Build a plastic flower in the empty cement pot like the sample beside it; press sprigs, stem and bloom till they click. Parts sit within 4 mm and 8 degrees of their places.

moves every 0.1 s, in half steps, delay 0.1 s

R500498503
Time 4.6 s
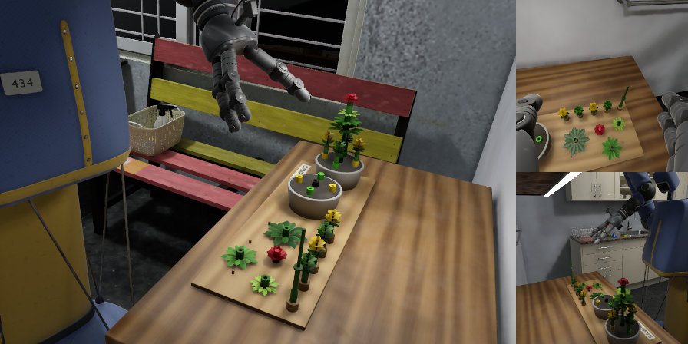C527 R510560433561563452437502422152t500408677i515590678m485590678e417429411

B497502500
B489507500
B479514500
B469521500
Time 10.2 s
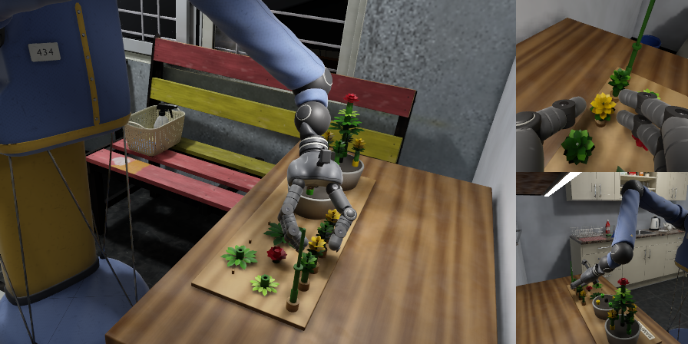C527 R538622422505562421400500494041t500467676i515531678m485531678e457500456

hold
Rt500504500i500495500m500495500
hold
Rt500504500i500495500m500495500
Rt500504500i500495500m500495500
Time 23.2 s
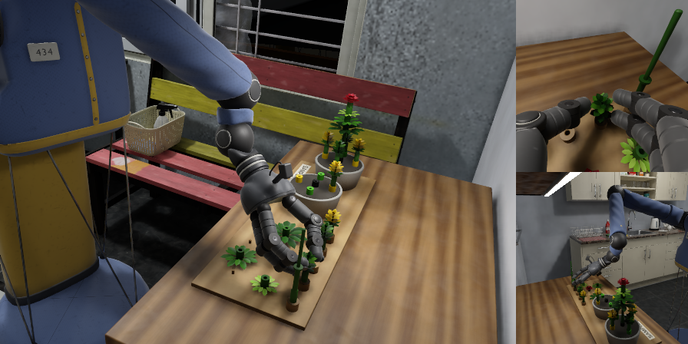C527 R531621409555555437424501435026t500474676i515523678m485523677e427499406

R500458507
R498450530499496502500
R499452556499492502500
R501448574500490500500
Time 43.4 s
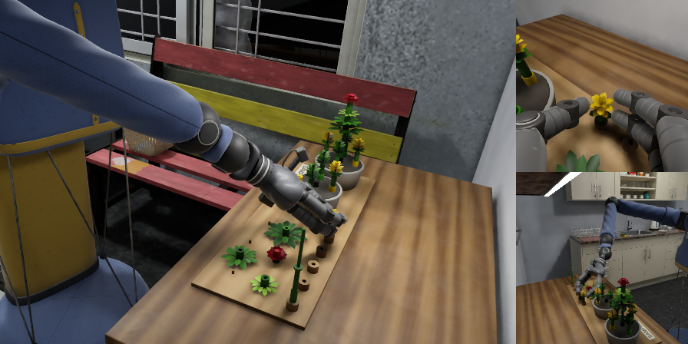C527 R547621444582555515518500402028t500473676i515524678m485524678e399514378

Rt500507498
Rt500507498i500495499m500495499
hold
hold
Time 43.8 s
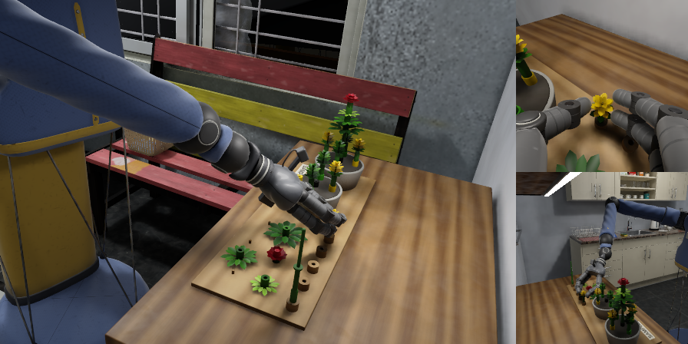C527 R547621444582555515518500402025t500475676i515523678m485523678e399514378

R498478503
R491460506500502500500
R466460517500508500500
R435472532500512500500e478472496
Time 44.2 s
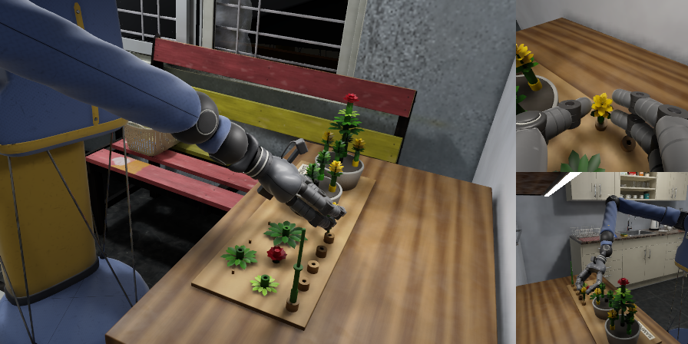C527 R545616444582555514517500401024t500475676i515522678m485522678e398511378

R416478541500516500500e480472498
R409480548500518500500e486472502
R410482556499522502500e507464517
R419480565499524502500e537448544
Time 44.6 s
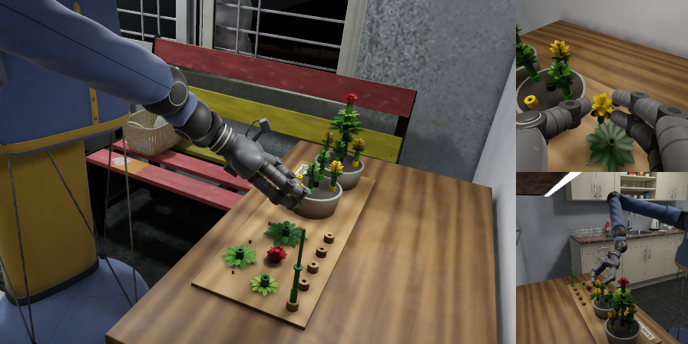C527 R526612453584555503504500400024t500475676i515522678m485522678e393504378

R445480569499524502500
R470480569499524502500
R485482566499522502500e596458596
R507482559499522502500e599466606
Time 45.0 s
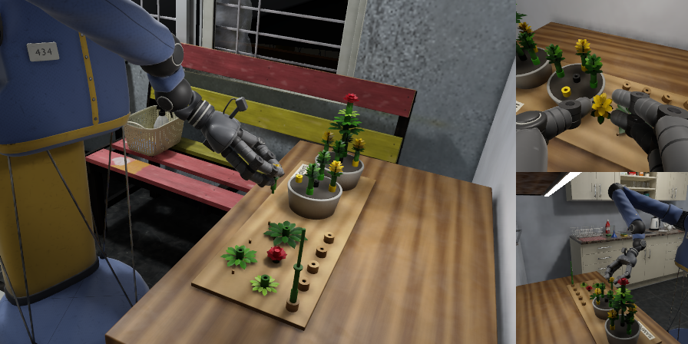C527 R515608468583555489487501401024t500476676i515522678m485522678e406492391

R529480548499524502500
R539478548499524502500
R548478547497524500500
R558480539498524499500
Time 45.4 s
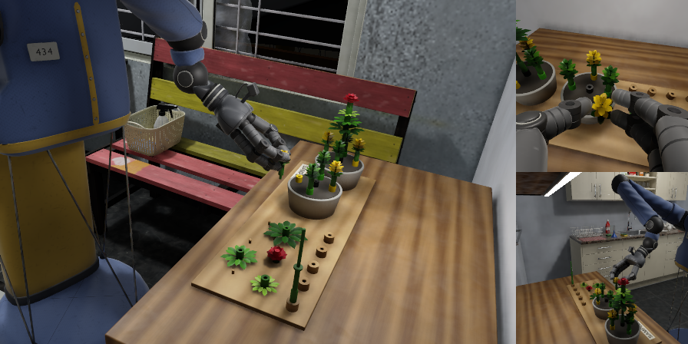C527 R521604478580556477471501404024t500476676i515522678m485522678e426484415

R555484530498520499500
R539488518499514502500
R519492511500508500500
hold
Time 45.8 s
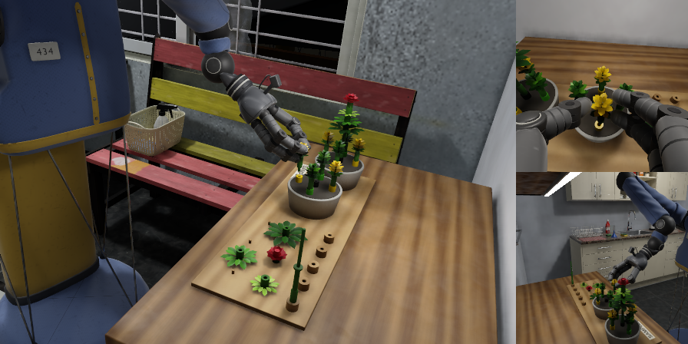C527 R531601483576556467459500409025t500475676i515522678m485522678e437482433

hold
hold
R500498503
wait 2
R499498502
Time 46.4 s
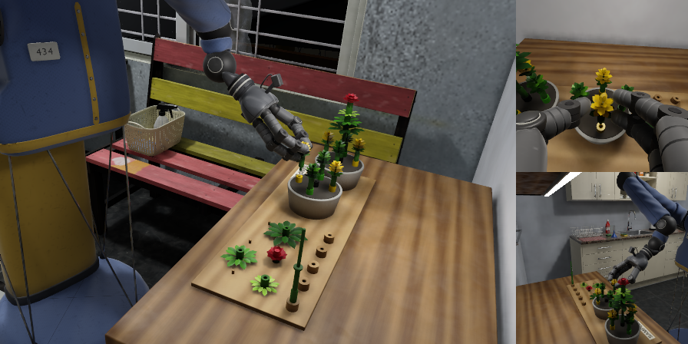C527 R532601483576555466459501409026t500474676i515523678m485523678e438482434

R500498500
hold
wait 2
R498502503
R498506503
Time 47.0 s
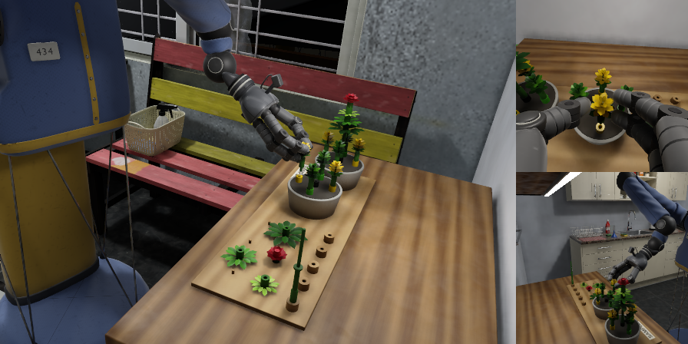C527 R532601483576555466459501409026t500474676i515523678m485523678e438482434

R499508504
R500510503
R499510502
R498508503
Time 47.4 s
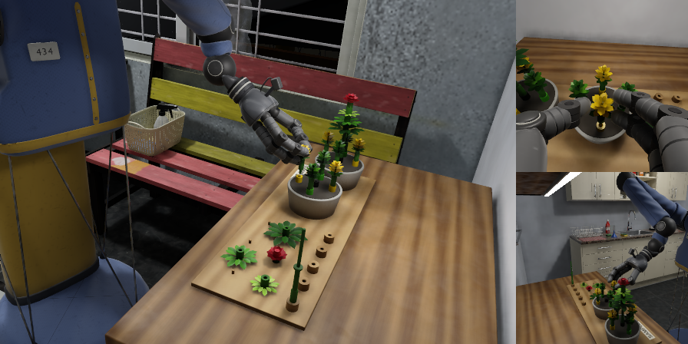C527 R532603483576555466459501409026t500474676i515523678m485523678e439483434

R498508503
R499510502
R499508502
R500506503
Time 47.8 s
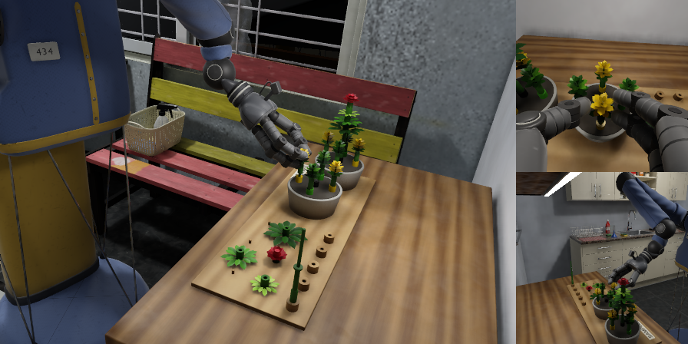C527 R532605483576555466459501409026t500474676i515523678m485523678e440485434

hold
hold
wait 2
Rt500508498i500493498m500493498
R499502502t500513496i500490497m500490497e500500500
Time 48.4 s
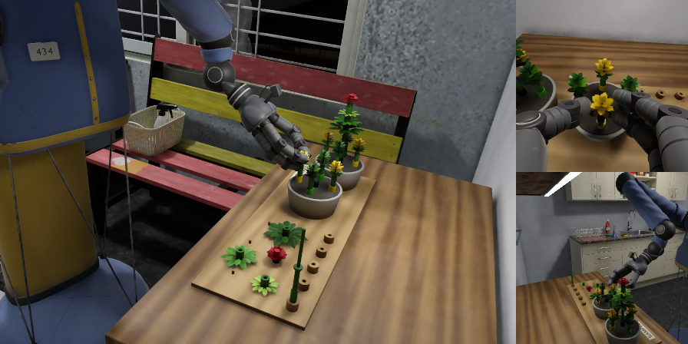C527 R532606483576555466459501409026t500474676i515523678m485523678e441485435

R499506502i500489497
R499508504
R498510503t500513496m500490497
R499512502
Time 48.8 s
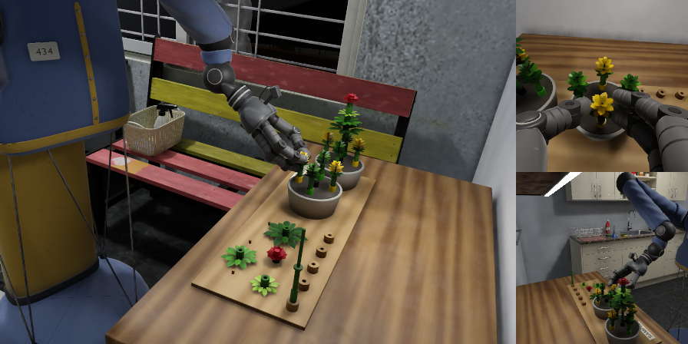C527 R532607483576555466459501409026t500475676i515523678m485523678e441485436

R500514503
R500514503
hold
hold
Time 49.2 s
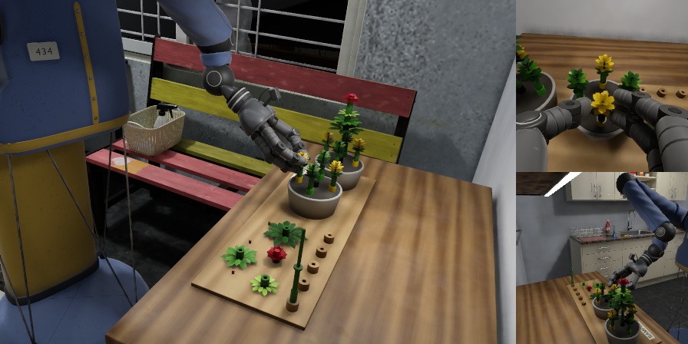C527 R532608483576555466459501409024t500476676i515524678m485520677e442486436

Ri500487496m500494498
Rt500510497i500489497m500495499
R500502500t500504499i500495499m500498500
R500498500t500499500i500501500m500501500
R500496500t500498500i500502500m500502500
Rt500497500i500503500m500503500
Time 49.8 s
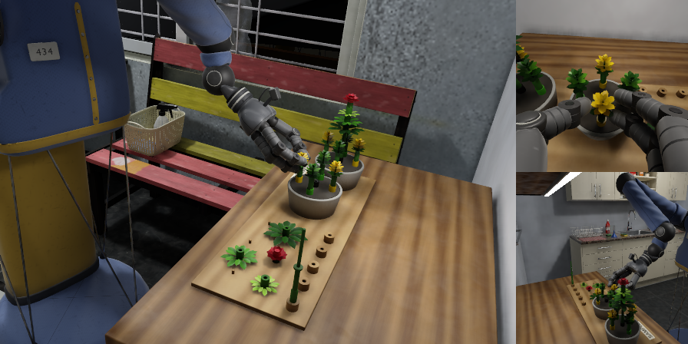C527 R532608483576555466459501409026t500474676i515525679m485520678e441486435

Rt500497500i500504500m500504500
Rt500497500i500503500m500504500
hold
R499498504t500499500m500504500
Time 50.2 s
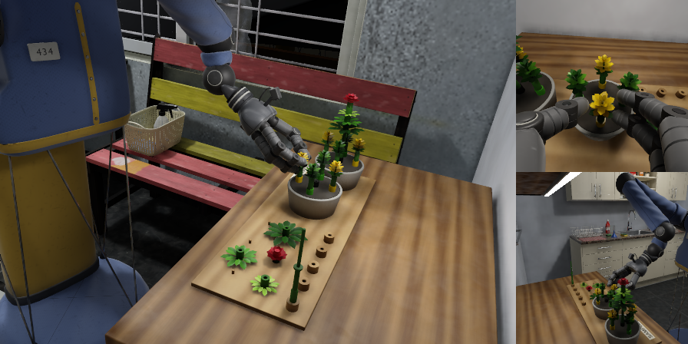C527 R532608483576555466459501409033t500471676i515529679m485524678e441486435

Rm500504500
hold
hold
R498498503
hold
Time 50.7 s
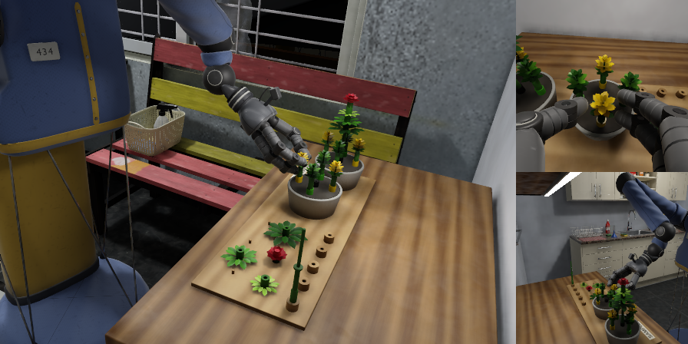C527 R532608483576555466459501409036t500470676i515529679m485528678e441486435

hold
R495480504t500497500i500502499m500503500
R488460503
R472450495500502497500t500497501
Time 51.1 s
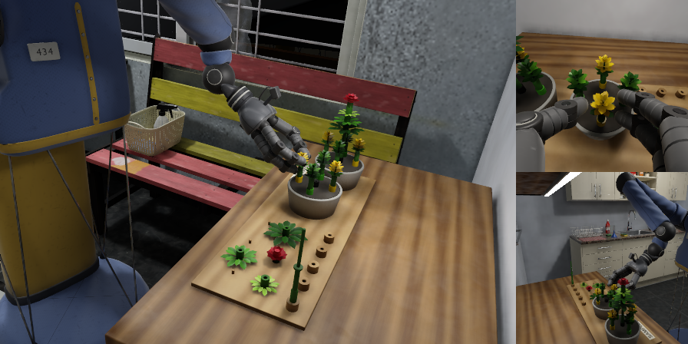C527 R531607483576555466459501409037t500470676i515529678m485529678e441485435

R460452476496502495500t500503500i500495500m500496500
R461466448494502491500i500496500
R468482421494504488500t500505500i500496500e467490457
R478496408494506488500t500504500i500496500m500496500e469500451
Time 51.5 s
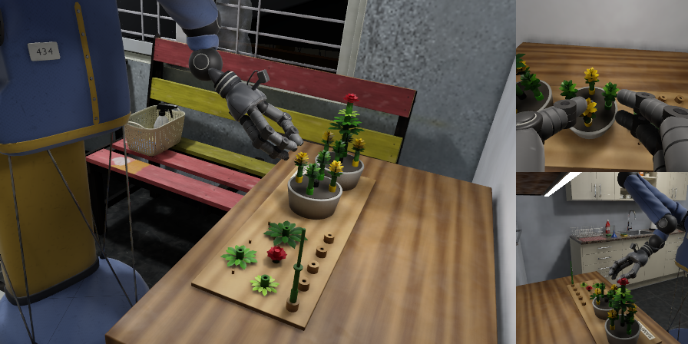C527 R524597477578551464458501409036t500470676i515528678m485528678e434477432

R482498406494506488500t500504500m500497500e470508446
R482500408492506487500e470514442
R482500408492504487500e466516441
R482500408492504487500t500504499i500497499m500497499e463516441
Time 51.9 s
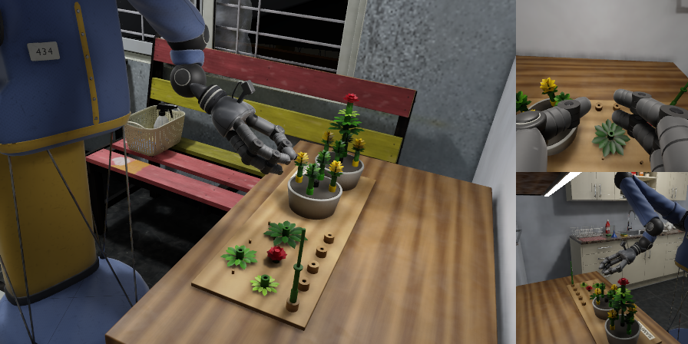C527 R519596455581542459455501411028t500474676i515524678m485524678e427478420

R481498407492506487500t500499500i500501500m500501500
R482500408492506487500t500504499i500497499m500497499
R482500408494506488500t500508498i500494499m500494499
R483500407494504488500t500511497i500491498m500492498e442508441
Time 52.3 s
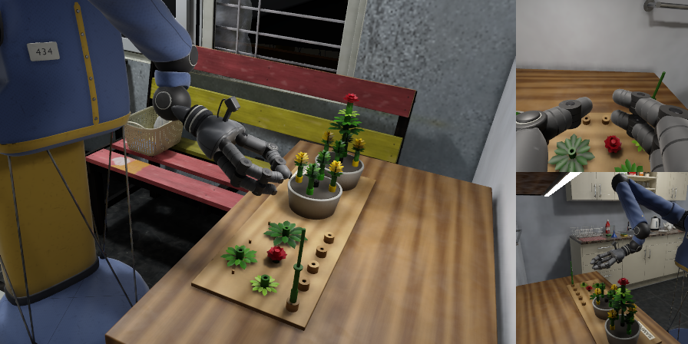C527 R515596434583532454452500412025t500476676i515523677m485523677e418481408

R484502409492504487500t500497501i500502501m500502501e436504442
R490510419494504488500e450492464
R495518425494504491500e491458523
R503516445495502494500e502462528
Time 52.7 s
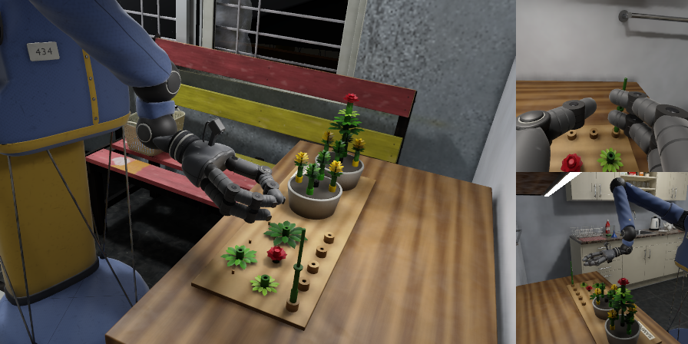C527 R512598413584522450448500414019t500479675i515521677m485521677e405483395

R508514471498500496500e481506482
R508520479e462544443
R508522479500500497500e465556443
R508518489e485540469
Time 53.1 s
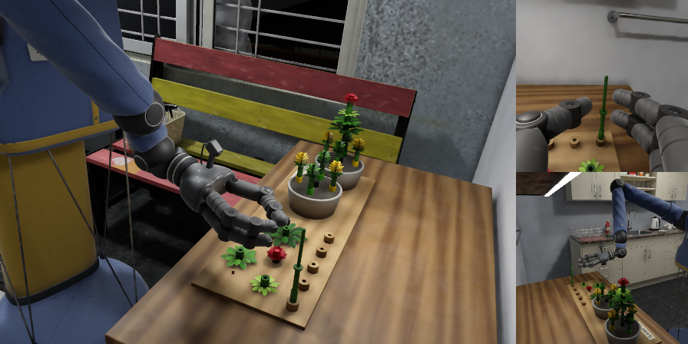C527 R513602402583517447446500416025t500476676i515523678m485523678e398487389

R511514498e505518494
hold
R504500508
hold
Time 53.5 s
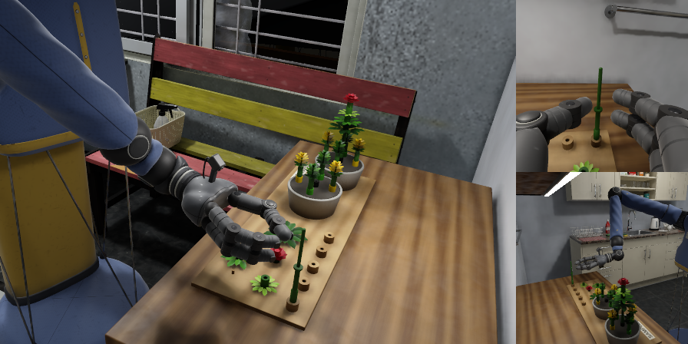C527 R515606399583516447446500416025t500476676i515523678m485523678e394495382

hold
R515504493
R531508488
R535508486
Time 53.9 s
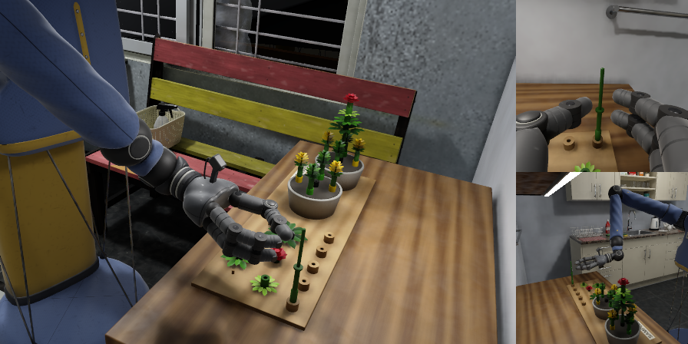C527 R516606399584516448447500415025t500476676i515523678m485523678e396494384

R528502488
R521498491e497518490
R515498493e492522484
R508498496e495516489
